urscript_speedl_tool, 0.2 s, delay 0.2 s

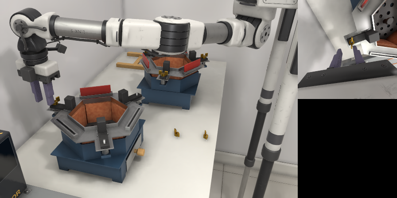R -309 403 706, 0 100 1, 90 1 -43, 34. Base. Camera 1369, 0 50 87, 100 0 0

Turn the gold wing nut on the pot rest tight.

speedl(in_tool([0.090, 0.015, 0.001, 0.02, 0.01, -0.56]), a=5)
rq_move(177)
set_base([0.000, 0.000, 0.00])
